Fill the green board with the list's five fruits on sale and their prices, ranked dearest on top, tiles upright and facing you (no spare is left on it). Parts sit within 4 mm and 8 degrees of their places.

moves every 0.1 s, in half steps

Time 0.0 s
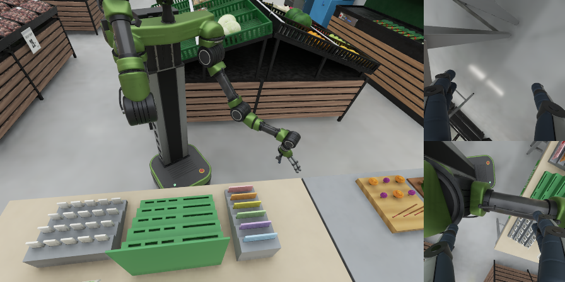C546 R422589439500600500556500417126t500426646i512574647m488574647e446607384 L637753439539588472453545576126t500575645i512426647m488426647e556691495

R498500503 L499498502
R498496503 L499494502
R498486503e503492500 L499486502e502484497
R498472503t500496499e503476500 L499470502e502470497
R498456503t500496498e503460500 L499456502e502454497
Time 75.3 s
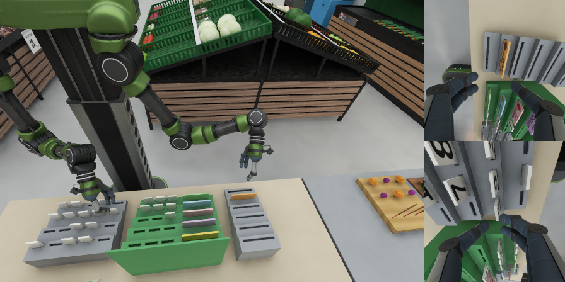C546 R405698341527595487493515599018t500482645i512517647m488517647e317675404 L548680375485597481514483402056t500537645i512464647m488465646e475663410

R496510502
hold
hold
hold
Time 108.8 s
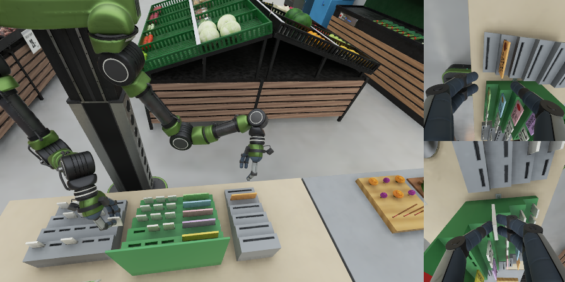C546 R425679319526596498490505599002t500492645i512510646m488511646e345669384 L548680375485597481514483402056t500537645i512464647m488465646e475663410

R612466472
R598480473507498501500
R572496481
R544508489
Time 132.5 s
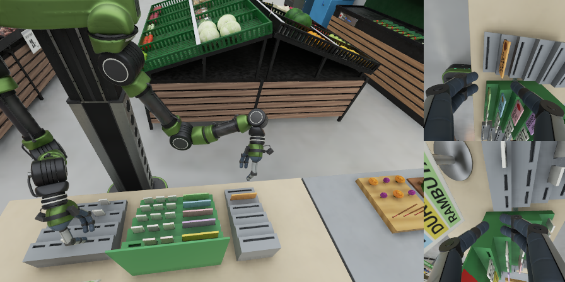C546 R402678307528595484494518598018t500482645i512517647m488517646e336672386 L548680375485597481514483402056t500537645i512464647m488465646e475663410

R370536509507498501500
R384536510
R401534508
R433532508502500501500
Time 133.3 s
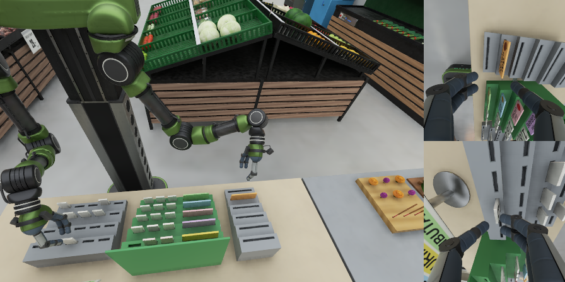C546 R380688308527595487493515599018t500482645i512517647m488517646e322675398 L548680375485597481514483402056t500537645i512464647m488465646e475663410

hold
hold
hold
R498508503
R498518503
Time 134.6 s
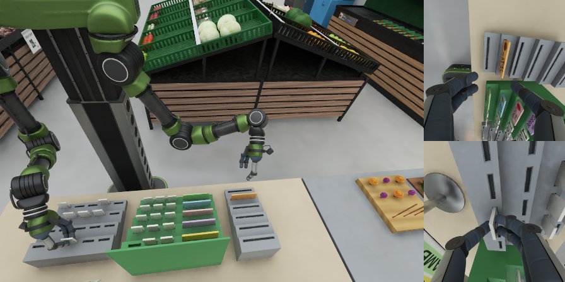C546 R380698308527595487493515599004t500489646i512509647m488510647e320675402 L548680375485597481514483402056t500537645i512464647m488465646e475663410

R499490502t500504498i500498499m500498499
R499480502t500507496i500495497m500496497
R503458500t500509496i500493497m500494497
R513442500
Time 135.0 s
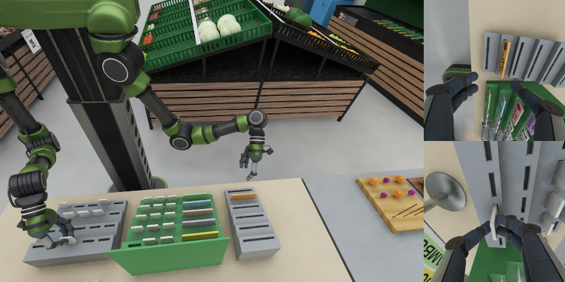C546 R381694308527595487493515599002t500491645i512509647m488510646e320675401 L548680375485597481514483402056t500537645i512464647m488465646e475663410

R542430498i500492497m500494498
R575430496
R603432493500498500500m500493498
R617434491
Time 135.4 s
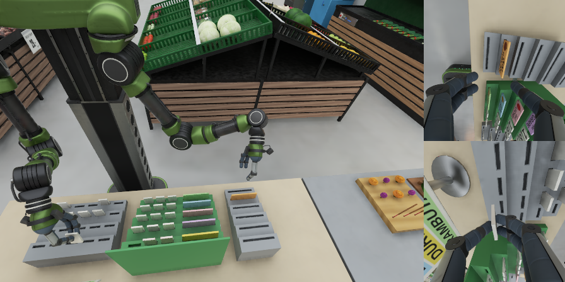C546 R393683307527595487493515599002t500491645i512509647m488510647e327674392 L548680375485597481514483402056t500537645i512464647m488465646e475663410

R624436492500496500500
R626438493
R626440493500496500500
R624442492
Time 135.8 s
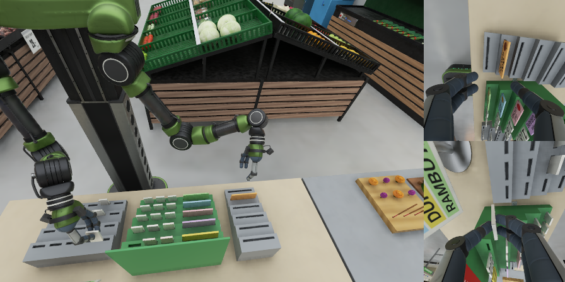C546 R415673306527596488491515598002t500491645i512509647m488510647e342670381 L548680375485597481514483402056t500537645i512464647m488465646e475663410

R627446489498496499500
R628454487
R621466486
R607480488
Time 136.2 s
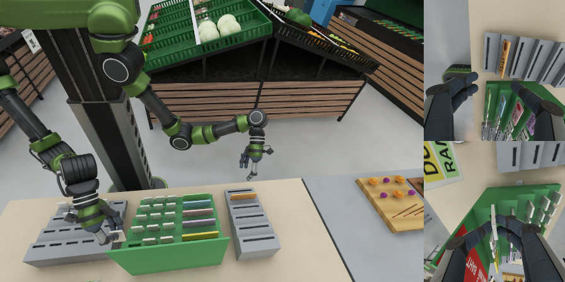C546 R436666303527596488489515598002t500491645i512509647m488510647e358661373 L548680375485597481514483402056t500537645i512464647m488465646e475663410

R576498491
R546510493
R520516498
R506514499
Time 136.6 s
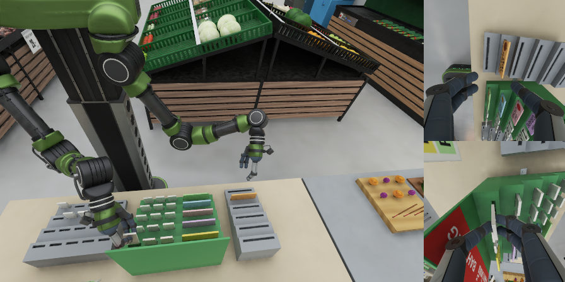C546 R444668302527595488489516598002t500491645i512509647m488510647e364657371 L548680375485597481514483402056t500537645i512464647m488465646e475663410

R499508502
hold
hold
hold
hold
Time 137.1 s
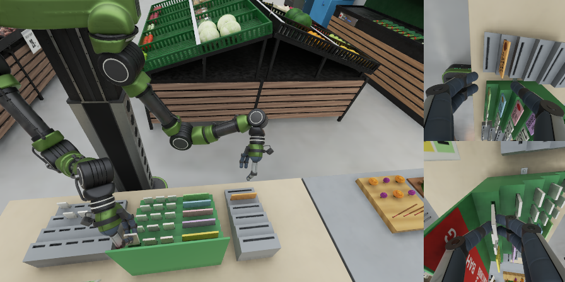C546 R444669302527595488489516598002t500491645i512509647m488510647e364657371 L548680375485597481514483402056t500537645i512464647m488465646e475663410

R497504500500498500500
R497512500
R497518500
R496518502
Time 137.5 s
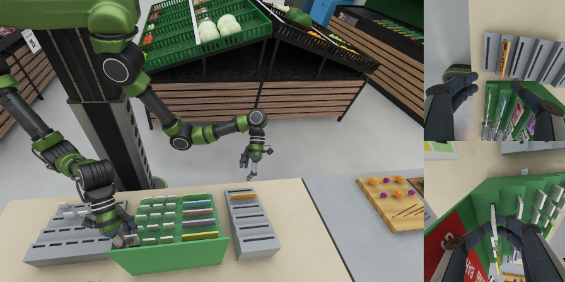C546 R444671302527595488489516598002t500491645i512509647m488510647e364657371 L548680375485597481514483402056t500537645i512464647m488465646e475663410

R497516500493504499500
R498514499487508497500
R500516497480512497500
R498514496478512495500
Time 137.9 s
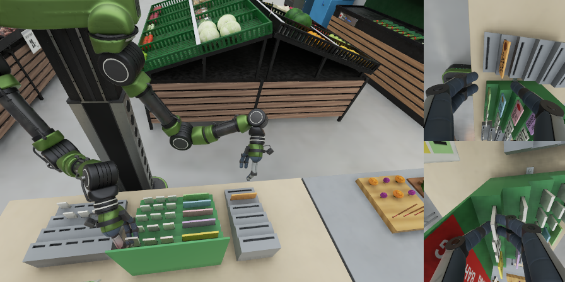C546 R444674301528594480493523597002t500491645i512509647m488510647e362659373 L548680375485597481514483402056t500537645i512464647m488465646e475663410

R498512499484510498500
R498504499
hold
hold
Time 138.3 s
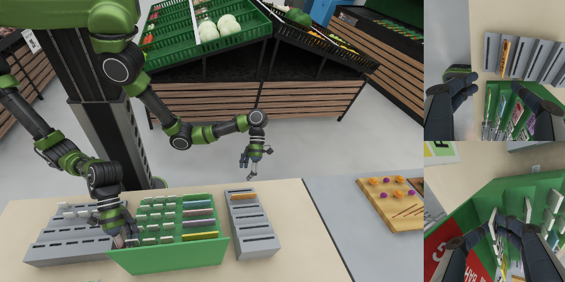C546 R444675301528593474497528596002t500490645i512509647m488509647e361661376 L548680375485597481514483402056t500537645i512464647m488465646e475663410

hold
Rt500506498i500494498m500495498
R497498500t500502499i500498499m500498499
R497494500t500499500i500501500m500501500
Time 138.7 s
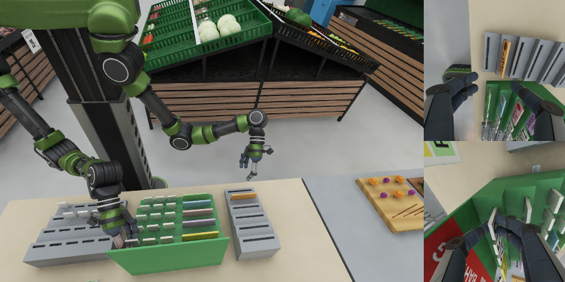C546 R444675300528593474497528596004t500489646i512509647m488510646e361661376 L548680375485597481514483402056t500537645i512464647m488465646e475663410

R497488500t500498500i500502500m500503500
R499478502t500497499i500504500m500504500
R498466506t500496499i500505500m500505500
R495456519t500495500i500506500m500505500
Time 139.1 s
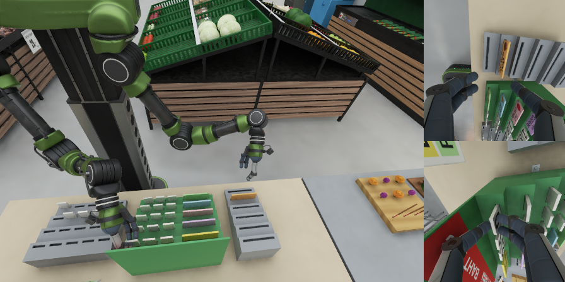C546 R444671301528593474497528596012t500485645i512514647m488514646e362660375 L548680375485597481514483402056t500537645i512464647m488465646e475663410

R490452538i500504500
R487460571t500489500i500511500m500510500
R480472602503498500500t500482500i500518500m500518500
R475484624507498501500t500482500i500518500m500518500
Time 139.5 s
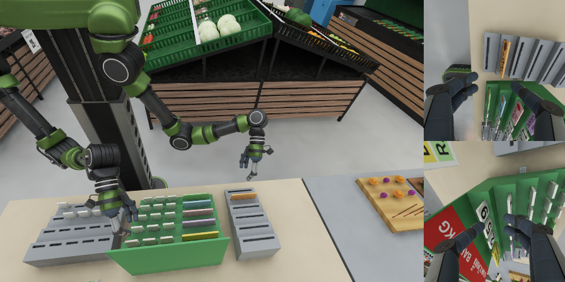C546 R442665312528593475496527596039t500471646i512527647m488527647e361661379 L548680375485597481514483402056t500537645i512464647m488465646e475663410

R474488632509498502500
R474490635512498502500
R474492635512498502500
R474492635512496502500
